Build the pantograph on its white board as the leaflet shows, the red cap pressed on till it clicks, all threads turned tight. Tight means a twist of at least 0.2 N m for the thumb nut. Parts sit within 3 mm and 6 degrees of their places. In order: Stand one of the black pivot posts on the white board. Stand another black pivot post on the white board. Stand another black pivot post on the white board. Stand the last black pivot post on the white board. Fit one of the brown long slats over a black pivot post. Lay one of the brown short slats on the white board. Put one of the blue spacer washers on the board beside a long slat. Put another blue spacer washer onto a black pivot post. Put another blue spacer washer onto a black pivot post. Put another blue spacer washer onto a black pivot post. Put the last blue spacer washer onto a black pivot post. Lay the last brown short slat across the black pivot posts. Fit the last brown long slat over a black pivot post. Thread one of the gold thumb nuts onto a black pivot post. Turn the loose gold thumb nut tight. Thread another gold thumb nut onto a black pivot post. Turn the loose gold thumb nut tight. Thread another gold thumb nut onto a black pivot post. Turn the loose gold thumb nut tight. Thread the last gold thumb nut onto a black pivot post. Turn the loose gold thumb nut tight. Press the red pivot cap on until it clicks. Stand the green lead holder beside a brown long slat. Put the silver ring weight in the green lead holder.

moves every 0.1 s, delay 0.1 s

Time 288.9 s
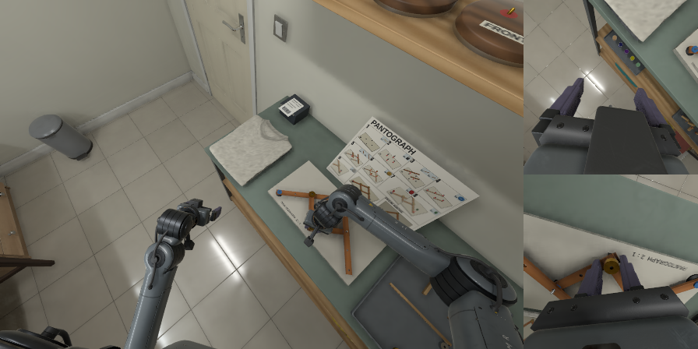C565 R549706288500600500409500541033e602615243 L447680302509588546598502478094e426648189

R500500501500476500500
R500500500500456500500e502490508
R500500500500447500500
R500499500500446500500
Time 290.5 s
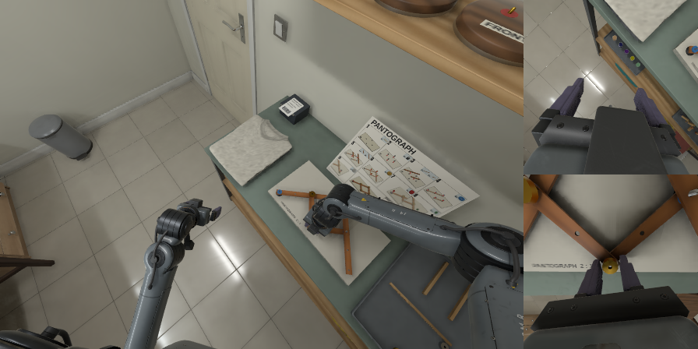C565 R549706288500600500582500443033e601596256 L447680302509588546598502478094e426648189

R500500500500446500500
R501500500500446500500e495484509
R500500500500446500500
R500499500500446500500e496489506
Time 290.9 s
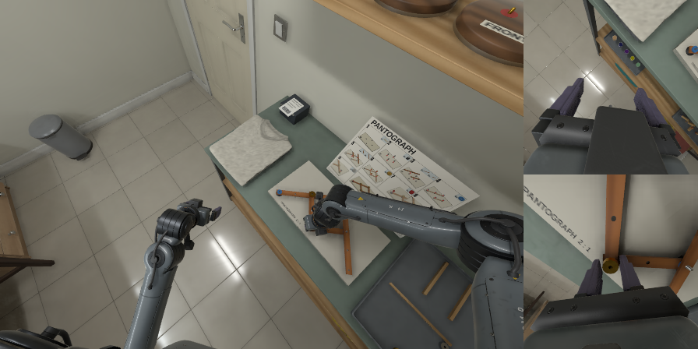C565 R549706289500600500597500523033e599590260 L447680302509588546598502478094e426648189

R500500499500445500500e498494503
R500500500500445500500e499499501
R500500500500446500500e501502499
R500500500500446500500e500499500
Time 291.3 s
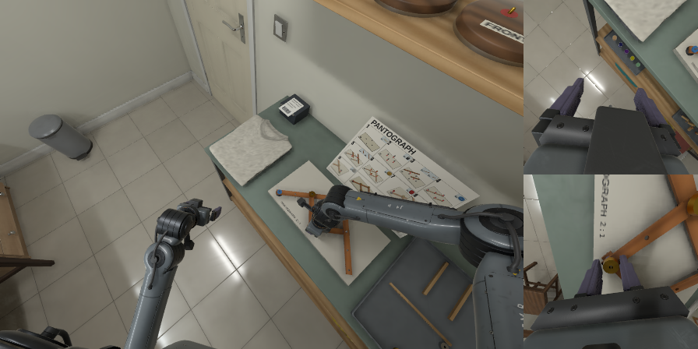C565 R549706289500600500548500588033e597587262 L447680302509588546598502478094e426648189

R501500500500445500500e500500500
R500500501500449500500
R500500500500469500500
R500499500500489500500
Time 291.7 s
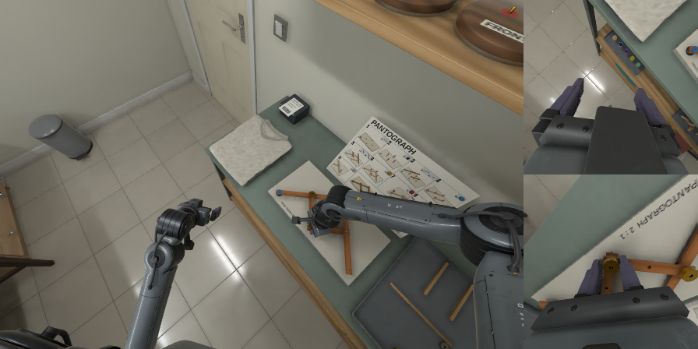C565 R549706289500600500474500597033e597586262 L447679302509588546598502478094e426648189

hold
R500500500500500500467
hold
hold
hold
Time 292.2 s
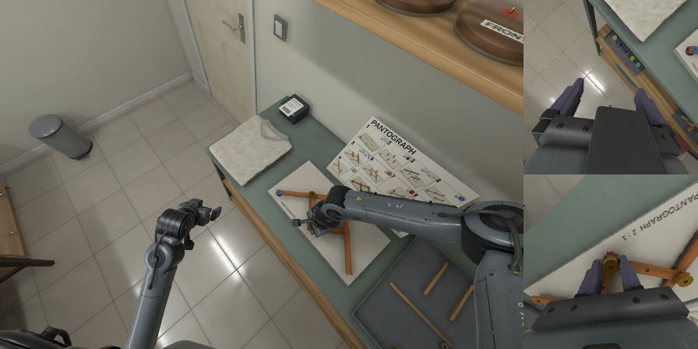C565 R549706289500600500470500595033e597585262 L447679302509588546598502478094e426648189

hold
hold
hold
hold
R500500500500524500500
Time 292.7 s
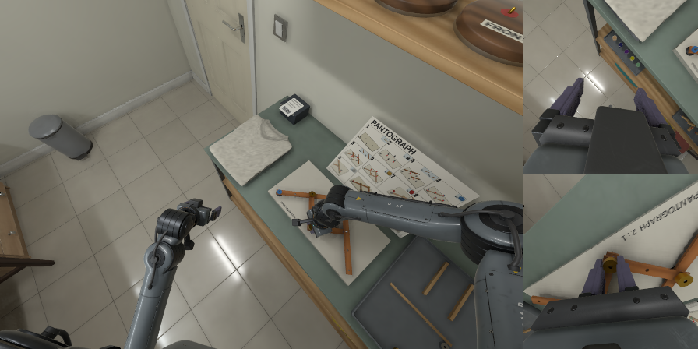C565 R549706289500600500470500595024e597585262 L447679302509588546598502478094e426648189

R500500500500547500500
R500501500500554501500
R500500500500554501500
R500500500500554500500
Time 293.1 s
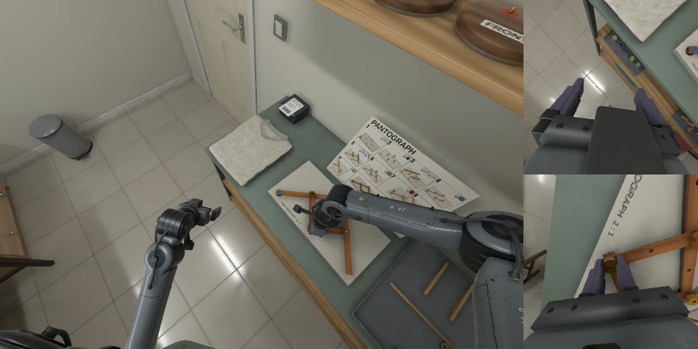C565 R549706289500600500535500594024e599590259 L447679302509588546598502478094e426648189

R500501500500554500500
R500501500500555500500
R500500500500555500500
R500500500500554500500
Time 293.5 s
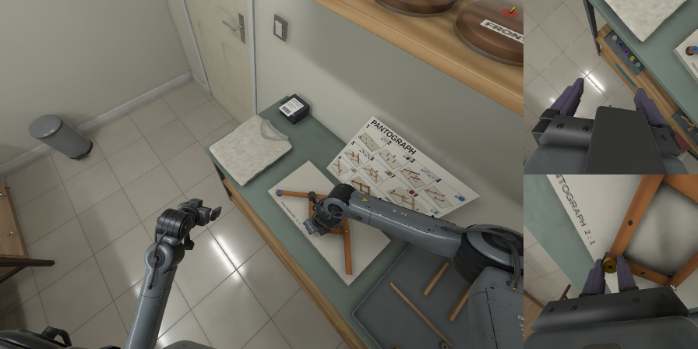C565 R549706288500600500593500537024e602597255 L447679302509588546598502478094e426648189

R500500501500554500500
R501500501500555500500
R501500501500555499500e501510493
R501501500500555499500
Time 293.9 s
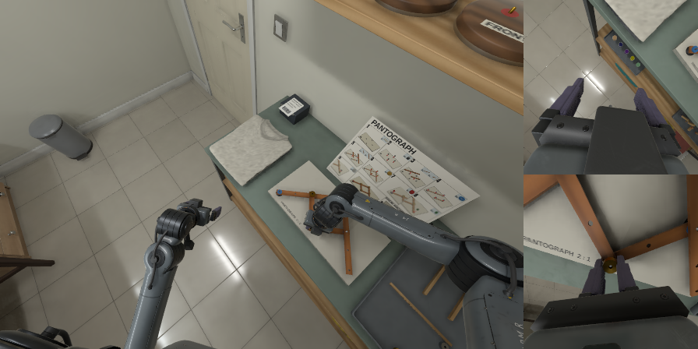C565 R549706288499600500590501455024e603603251 L447679302509588546598502478094e426648189

R501501500500554499500
R501500500500554500500
R501500500500555500500
R501500500500555500500
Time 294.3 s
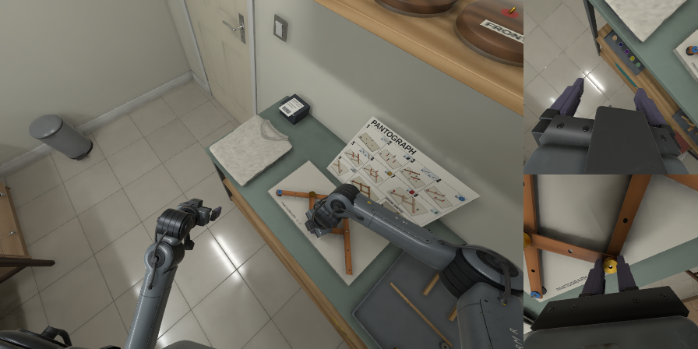C565 R549706289499600500527500404024e603608247 L447680302509588546598502478094e426648189

R501501500500555499500e498509495
R501501500499554499500
R501500499499554500500e499502499
R501500499500555500500
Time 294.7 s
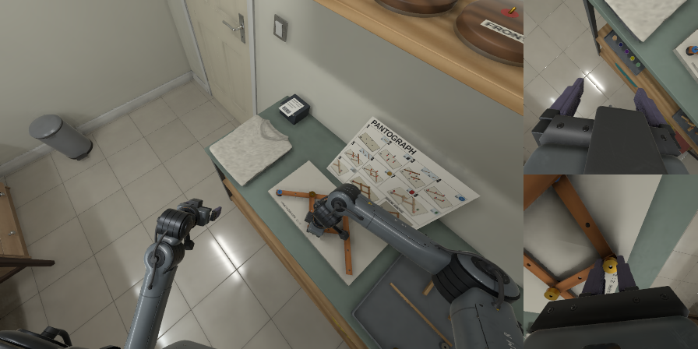C565 R549706289500600500447500415024e602613244 L447679302509588546598502478094e426648189

R501501499500555500500e500501499
R501501499499554500500e500499501
R501500499499554500500e499499502
R500500499500555500500e499500501
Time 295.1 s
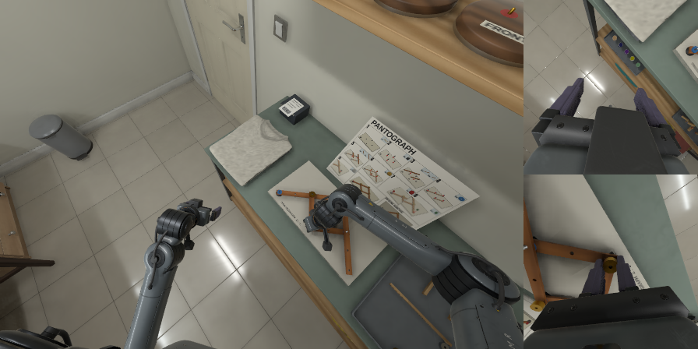C565 R549706289500600500402500482024e602613244 L447680302509588546598502478094e426648189

R500501499500551500510
R500500499499531500509
R500500499499511500500
hold
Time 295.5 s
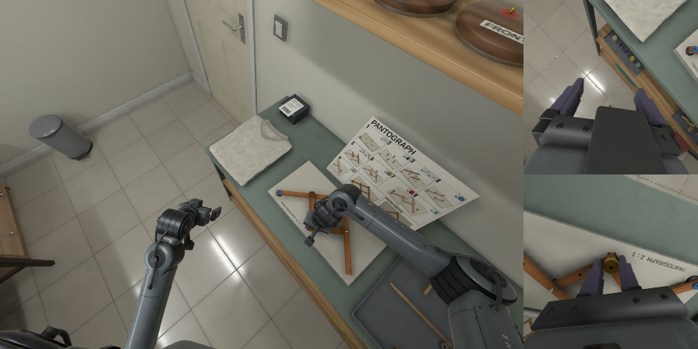C565 R549706288500600500409500541034e602615243 L447680302509588546598502478094e426648189

R500500500500496500500
R500500500500476500500
R500500500500456500500
R500500500500447500500e502488508
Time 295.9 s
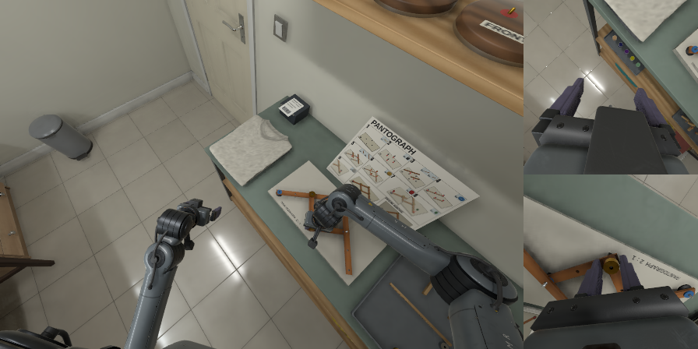C565 R549706288500600500402500517033e602614244 L447680302509588546598502478094e426648189

R500500501500445500500
R500500501500445500500
R499500500500446500500
R500499499500446500500e501486509
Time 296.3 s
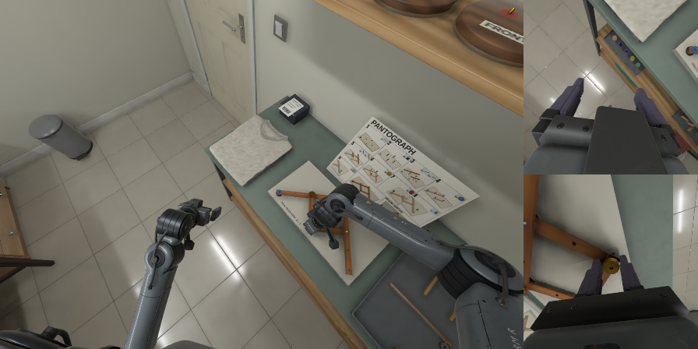C565 R549706289500600500421500439033e603609247 L447680302509588546598502478094e426648189

R500499500500445500500
R500500501500446500500
R500500500500446500500
R500500500500445500500e499486509
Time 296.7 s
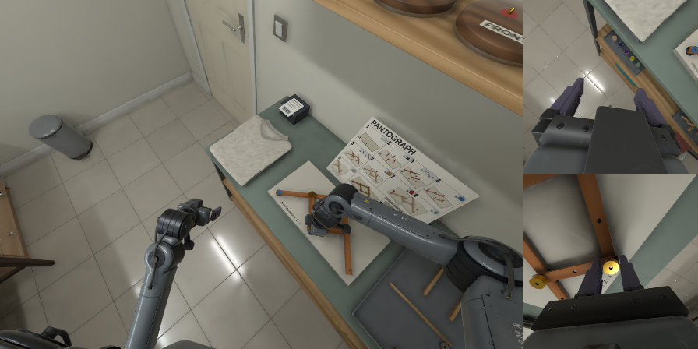C565 R549706289500600500492500400033e603604251 L447680302509588546598502478094e426648189

R500500500500445500500
R500500500500446500500
R500500499500446500500
R500500500500446500500e496484510
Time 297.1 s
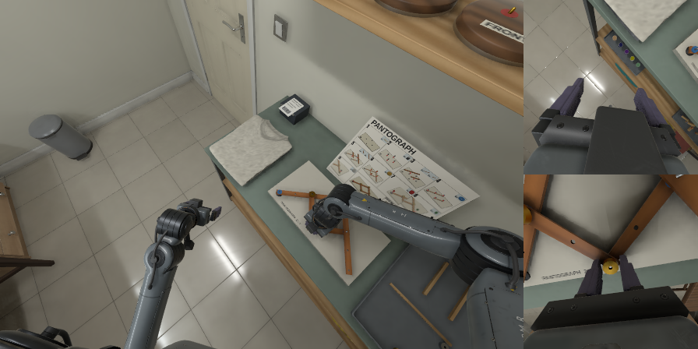C565 R549706288500600500569500427033e602598254 L447679302509588546598502478094e426648189

R500500500500445500500
R500499501500445500500
R500500500500446500500
R499500500500446500500
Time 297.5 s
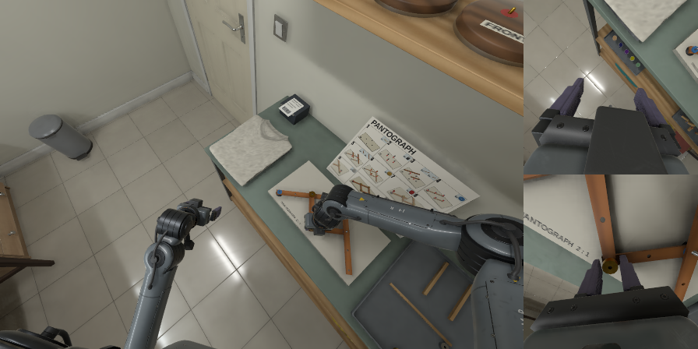C565 R549706289500600500600500502033e600592258 L447680302509588546598502478094e426648189

R500500500500445500500
R500500500500445500500e496492505
R500499500500446500500e500499500
R500499499500446500500e502502498
